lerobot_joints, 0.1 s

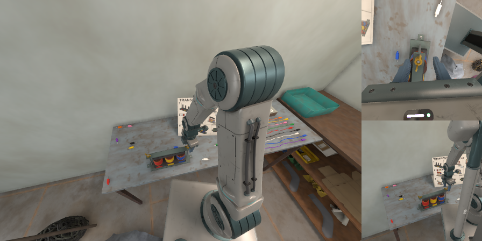R joints -27 20 -1 137 1 23 84, 363 147 167, 1 1 -100, -86 -51 -1, 48. Torso joints 602. Base. Head 6 49. Camera 1 158 811, 66 7 -75, 10 -99 0
{"j1.pos": -26.6, "j2.pos": 19.7, "j3.pos": -0.9, "j4.pos": 137.3, "j5.pos": 1.2, "j6.pos": 22.5, "j7.pos": 83.8, "grip.pos": 44, "t1.pos": 602.0, "forward.pos": 0.0, "left.pos": 0.0, "turn_left.pos": 0.0, "pan.pos": 5.8, "tilt.pos": 48.7}

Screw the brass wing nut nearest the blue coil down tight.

{"j1.pos": -22.9, "j2.pos": 18.9, "j3.pos": -0.6, "j4.pos": 138.6, "j5.pos": 1.0, "j6.pos": 22.1, "j7.pos": 79.2, "grip.pos": 44, "t1.pos": 602.0, "forward.pos": 0.0, "left.pos": 0.0, "turn_left.pos": 0.0, "pan.pos": 5.9, "tilt.pos": 48.7}
